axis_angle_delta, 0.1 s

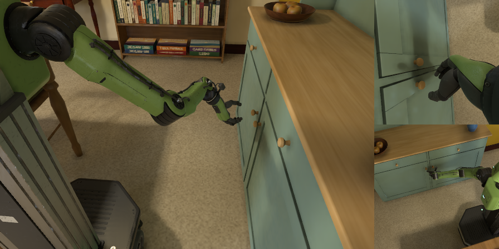R 421 -668 587, 52 -80 -31, -58 -7 -81, 48, tips 15 15 124, 21 78 125, 4 78 125, -12 79 122. Camera -458 -511 1232, 76 7 -64, 9 -100 0

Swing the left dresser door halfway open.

position: 0.6 -2.6 -0.5; rotation: 0.38 0.93 0.00 1.1; gripper: 4.8; thumb: 0.0 0.0 0.0; index: 0.0 0.1 0.0; middle: 0.0 0.0 0.0; ring: 0.0 0.0 0.0
